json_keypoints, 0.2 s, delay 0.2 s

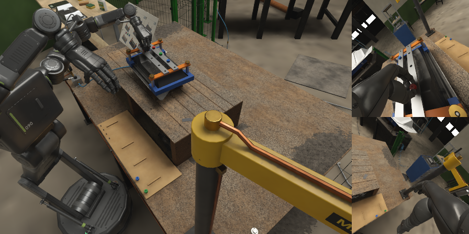R 430 71 639, 0 0 -100, 100 0 0, 96, tips 15 -12 123, 21 106 124, 4 106 125, -13 107 122, -28 104 102. L 262 682 401, 5 -5 -100, -88 47 -6, 10, tips 15 -34 124, 24 -59 125, 6 -57 125, -10 -43 56, -22 -42 51. Base. Camera 885 -399 1090, -27 63 -73, 94 33 -5
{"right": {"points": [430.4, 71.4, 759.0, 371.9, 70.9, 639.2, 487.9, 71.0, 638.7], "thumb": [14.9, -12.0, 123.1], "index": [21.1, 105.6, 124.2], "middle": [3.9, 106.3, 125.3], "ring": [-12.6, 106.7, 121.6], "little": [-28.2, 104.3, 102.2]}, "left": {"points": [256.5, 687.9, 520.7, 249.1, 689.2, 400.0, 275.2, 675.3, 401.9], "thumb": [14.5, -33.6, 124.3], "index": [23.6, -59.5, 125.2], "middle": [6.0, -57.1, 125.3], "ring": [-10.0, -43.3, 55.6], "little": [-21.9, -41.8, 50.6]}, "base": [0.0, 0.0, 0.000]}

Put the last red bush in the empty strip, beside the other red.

{"right": {"points": [430.5, 71.4, 759.0, 371.9, 70.9, 639.2, 487.9, 71.0, 638.7]}, "left": {"points": [256.4, 687.9, 520.7, 246.7, 690.4, 399.8, 277.4, 674.2, 402.0], "thumb": [14.3, -30.4, 124.4], "index": [23.9, -61.7, 125.2], "middle": [6.0, -60.0, 125.3], "ring": [-10.1, -43.5, 55.5], "little": [-21.1, -40.9, 51.3]}, "base": [0.0, -0.2, 0.000]}
